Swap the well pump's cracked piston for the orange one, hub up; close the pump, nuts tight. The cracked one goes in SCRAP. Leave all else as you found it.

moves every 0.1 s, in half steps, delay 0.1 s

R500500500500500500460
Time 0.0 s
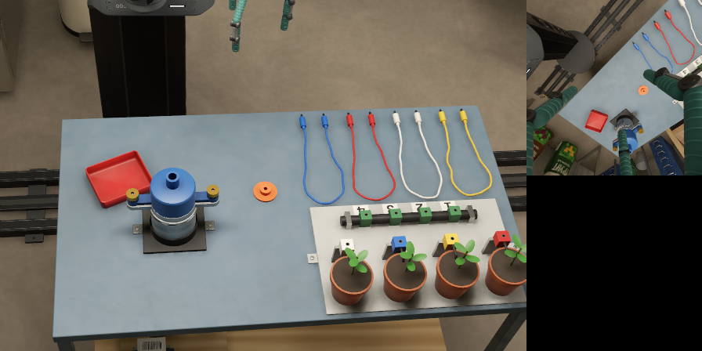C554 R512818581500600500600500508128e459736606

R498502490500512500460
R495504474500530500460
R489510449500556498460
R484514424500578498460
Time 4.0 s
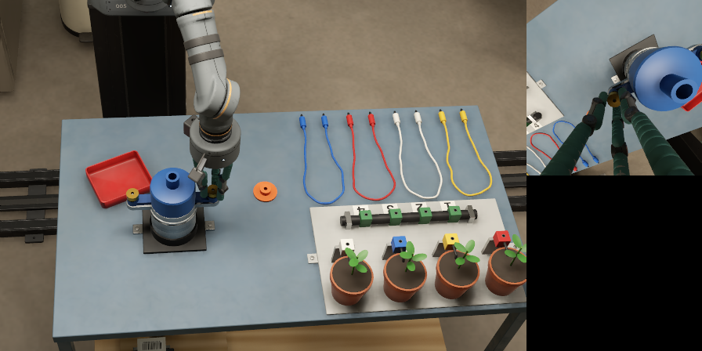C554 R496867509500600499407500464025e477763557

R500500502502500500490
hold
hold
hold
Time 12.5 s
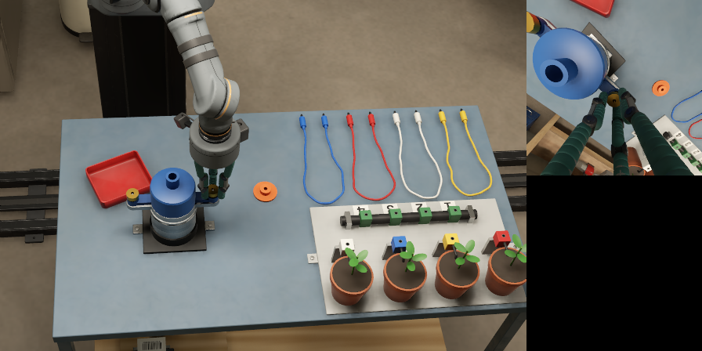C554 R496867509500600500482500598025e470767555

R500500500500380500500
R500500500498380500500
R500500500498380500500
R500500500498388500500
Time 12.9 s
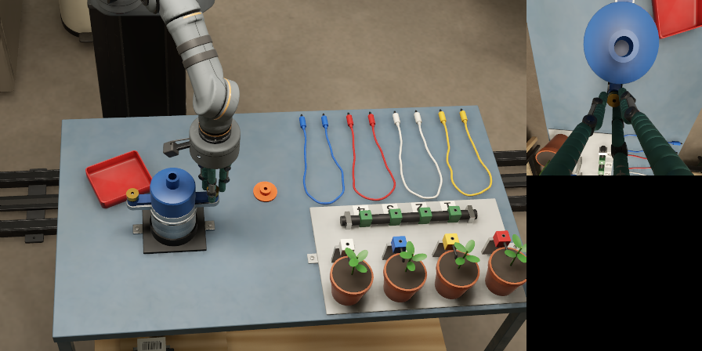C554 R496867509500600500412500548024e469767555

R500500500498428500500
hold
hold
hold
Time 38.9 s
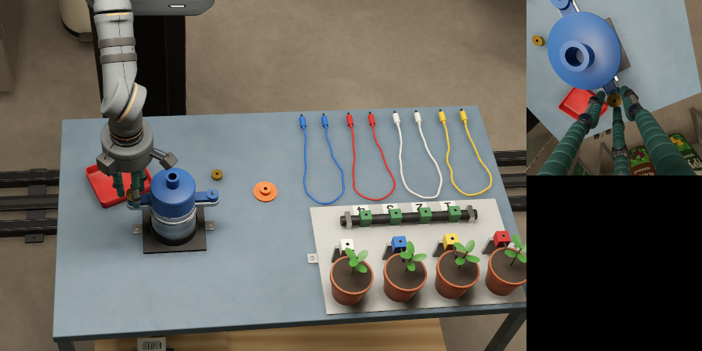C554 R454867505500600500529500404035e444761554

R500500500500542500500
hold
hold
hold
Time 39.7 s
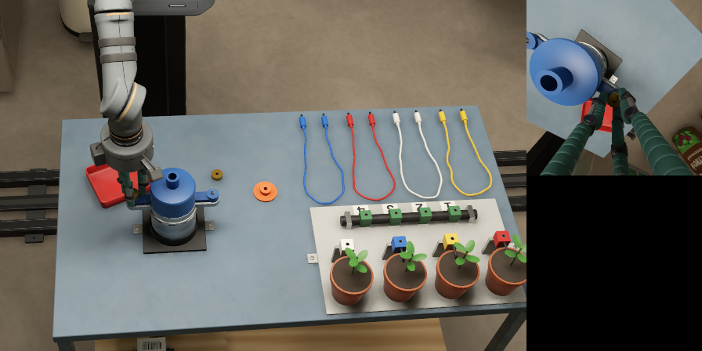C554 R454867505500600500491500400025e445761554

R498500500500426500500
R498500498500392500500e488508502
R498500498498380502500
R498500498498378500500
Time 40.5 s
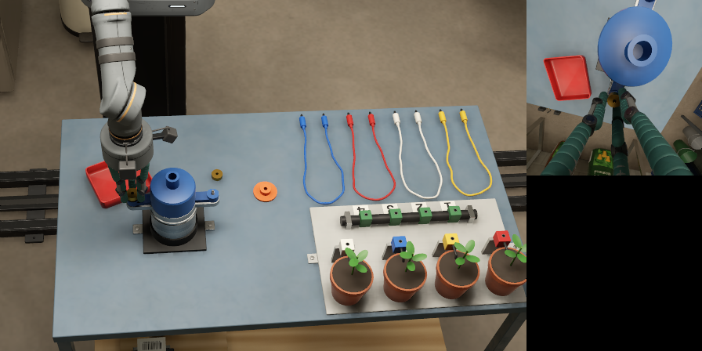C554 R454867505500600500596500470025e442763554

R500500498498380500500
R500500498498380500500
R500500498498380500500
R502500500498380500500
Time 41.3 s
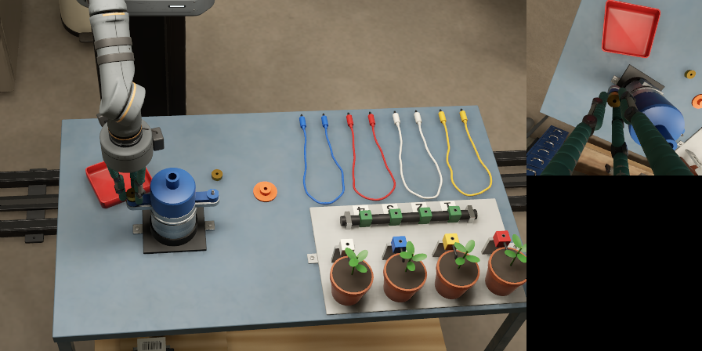C554 R453867505500600500506500600025e441764554

R500500500498380500500
R500500500498380502500
R500500502498380502500
R500500502498406500500
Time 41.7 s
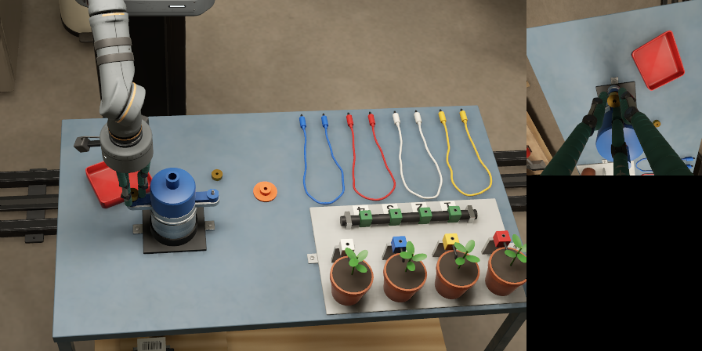C554 R454866505500600500426500568025e440765555

R500500502500454500500
hold
hold
hold
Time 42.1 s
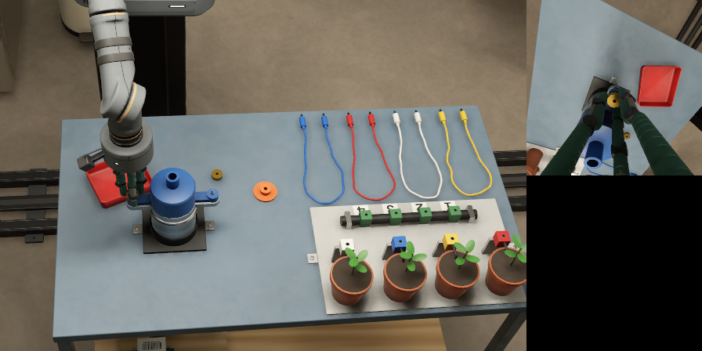C554 R454866505500600500405500530025e440765555

R500500502500500500510
hold
hold
hold
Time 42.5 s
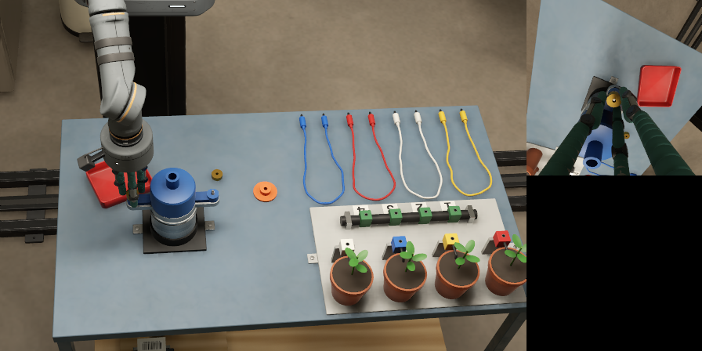C554 R454867505500600500405500530033e440765555

R500500498500526500500
R500500498500568500500
R500500500500598500500e498502500
R500500500500608500500
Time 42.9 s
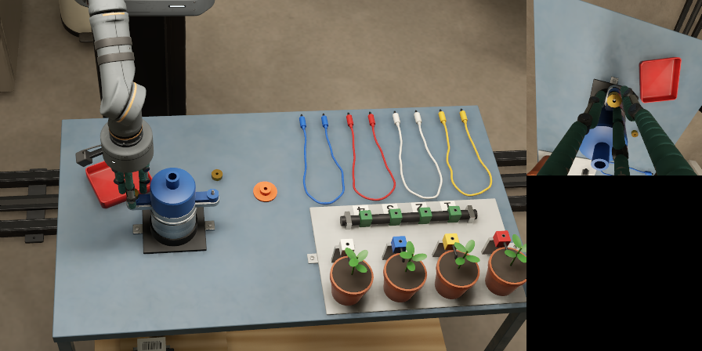C554 R454866505500600500414500551035e441765555

R498500500500610500500
R500500500500610500500
R502500500500610500500
R500500500500610500500
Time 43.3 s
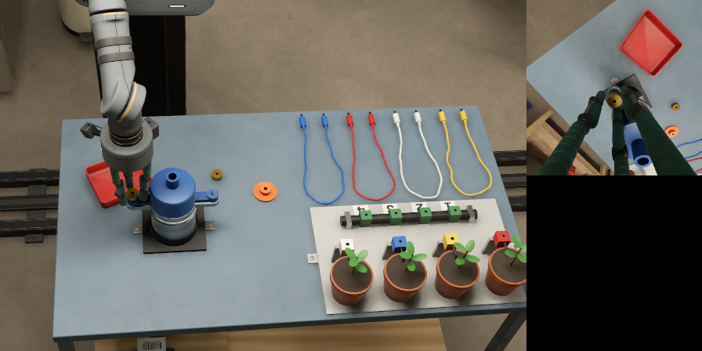C554 R454866505500600500479500598035e441764555

R498500500500610498500
R500500500500610498500
R500500500500610500500
R500500500500610500500
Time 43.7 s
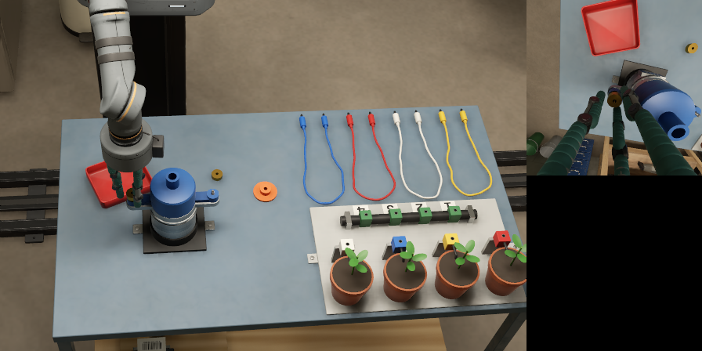C554 R453867505500600500557500582035e441763554

R500498500500608500500
R500498500500610498500
R502500500500610498500e498502500
R500502500500608500500
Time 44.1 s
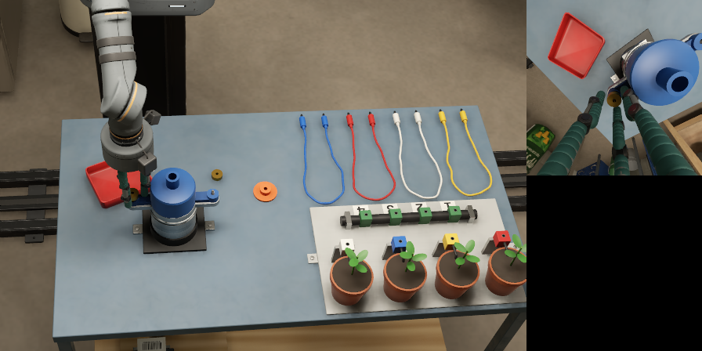C554 R454866505500600500597500525035e442762554

R498500500502608500500
R500500500500608500500
R500500500500610500500
R500500500500610500500
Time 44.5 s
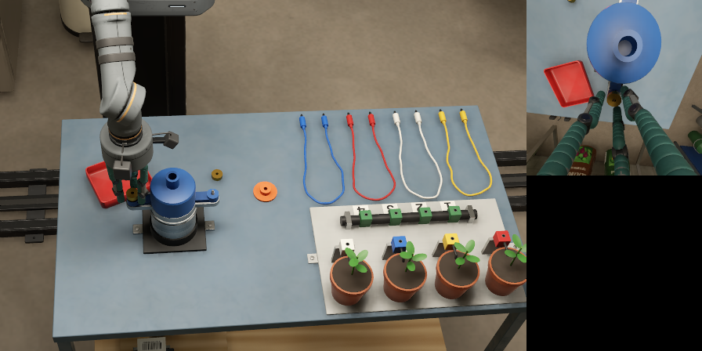C554 R453866505500600500584500446035e443762554

R500500500500608500500
R502500500500608500500
R502500500500586500484
R500500500500542500500
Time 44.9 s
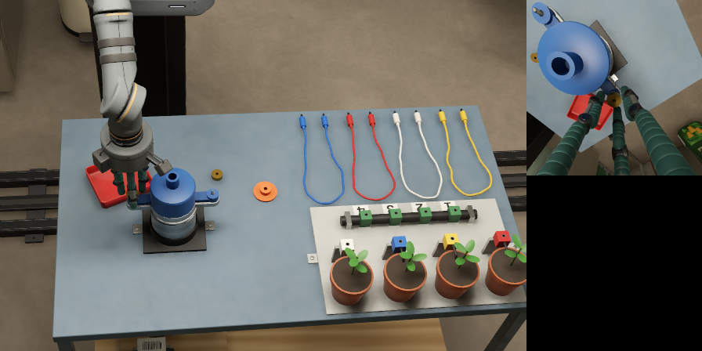C554 R454866505500600500508500400035e444762554

hold
hold
hold
hold
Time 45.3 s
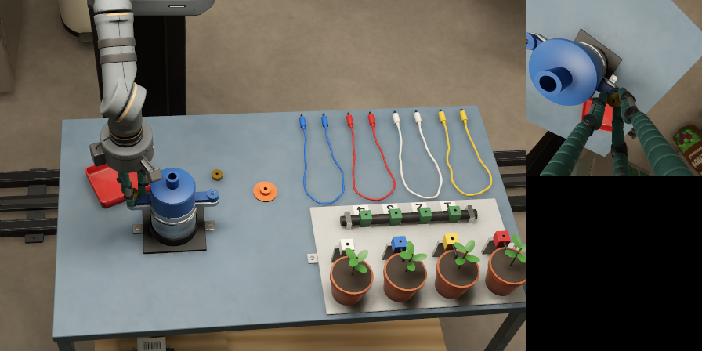C554 R454867505500600501490501401025e444762554

hold
R500498498498500500492
R500498498498474500500
R500498498498426500500
R502498498500390500500
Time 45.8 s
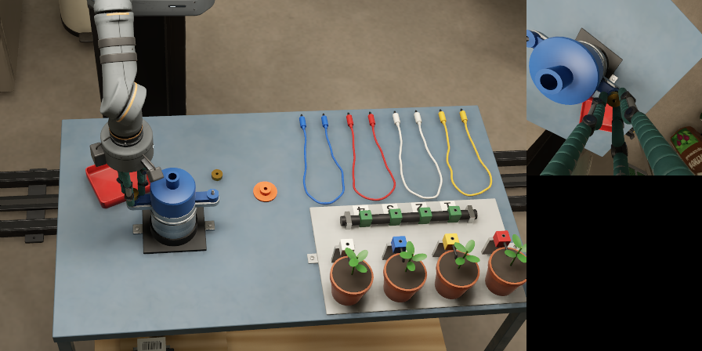C554 R454867505500600500497500400025e444761554

R502498498500380500500
R502498498498378500500
R502498500498380500500
R502498500498380500500
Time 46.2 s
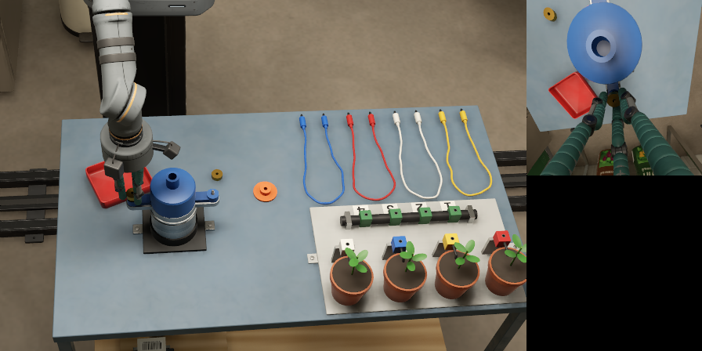C554 R453867505500600500565500424025e443762554

R502498500498378500500
R502498500498378500500
R502498500498380500500
R500498500498380500500
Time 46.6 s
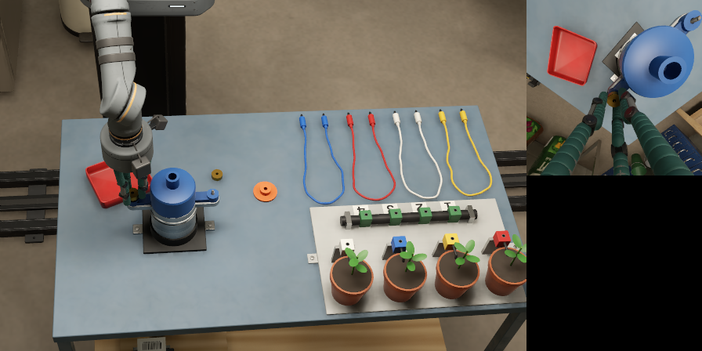C554 R453866505500600500599500515025e442763554

R500498500498380500500
R500498500500380500500
R500498500500380500500
R500498500498380500500
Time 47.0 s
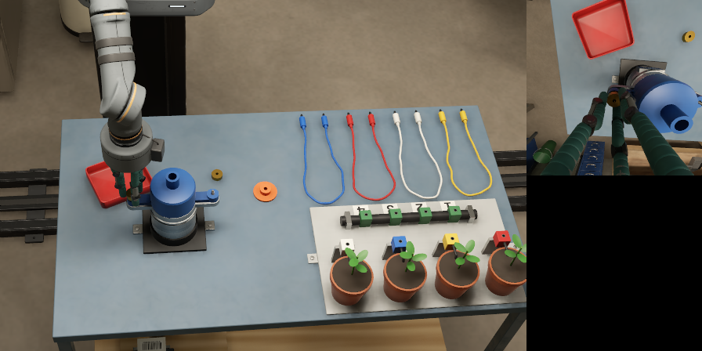C554 R454866505500600500550500587025e441764554

R500498500498378500500
R500498500498378500500
R500498500498380500500
R500498500498380500500e492506503
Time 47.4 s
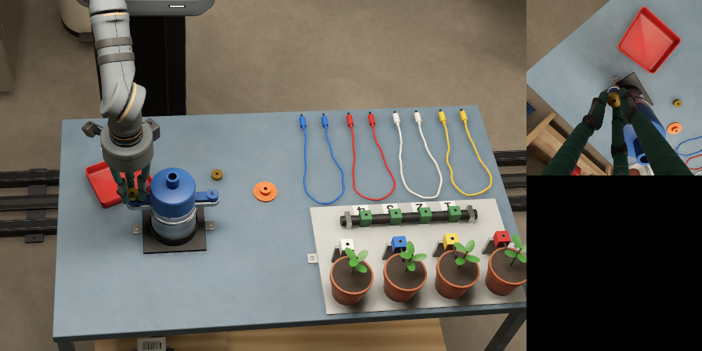C554 R454866505500600500463500593025e441764554

R500498500498380500500
R500498500498406500500
R500498498498454500500
hold
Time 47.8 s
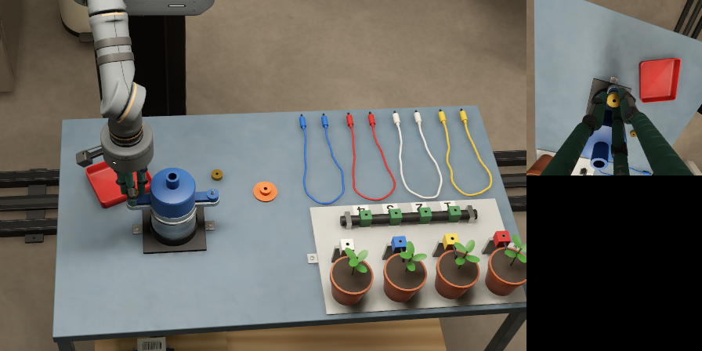C554 R454866505500600501407500536025e440765555

hold
R500498498498500500510
hold
hold
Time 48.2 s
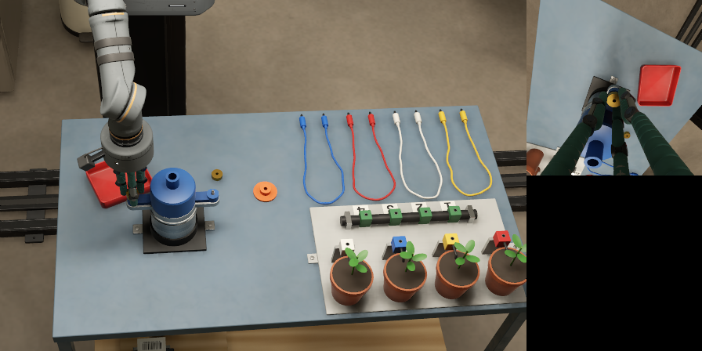C554 R454866505500600500405500531025e440765555

hold
R500502502500508500500
R500502502500550500500
R500500502500596500500
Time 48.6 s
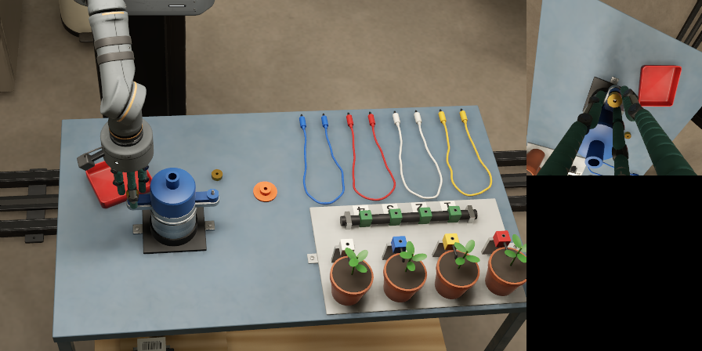C554 R454866504500600500406500533035e440765555

R500500500500616500500
R500500500502620500500
R500500500502620498500
R500500500500622498500
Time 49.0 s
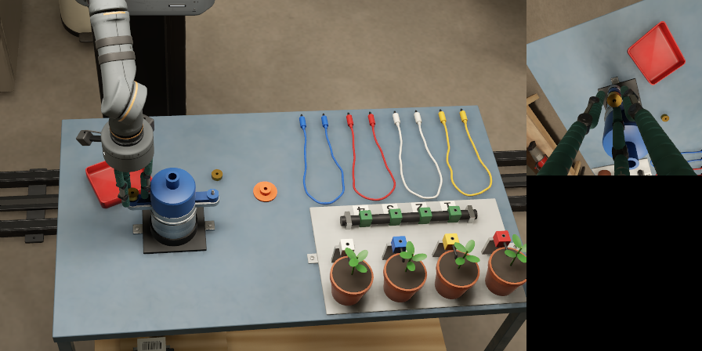C554 R454866505500600500447500585035e441764555

R498500500500622500500
R500500500500620500500
R502500500500620500500e500502500
R500500500500620500500
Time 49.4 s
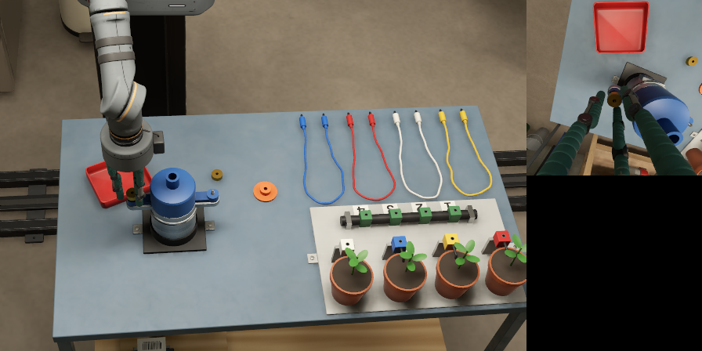C554 R454866505500600500544500590035e441763554

R498500500500620498500
R500500500500620498500
R502500500500620500500
R500500500500620500500
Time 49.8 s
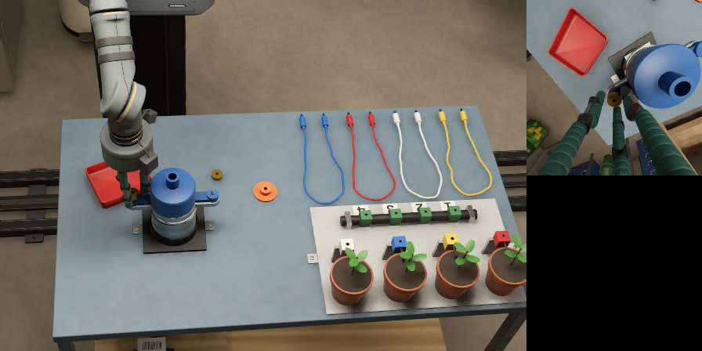C554 R453866505500600500595500533035e441763554

R500500500500620498500
R500500500500620498500
R500500500500620500500
R500500500500620500500
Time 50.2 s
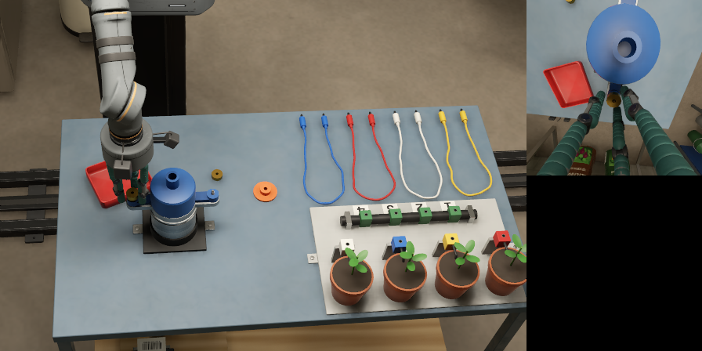C554 R454866505500600500578500437035e443762554

R500500500500620500500
R500500500500612500484
R500498500500570500500
R500500500500526500500
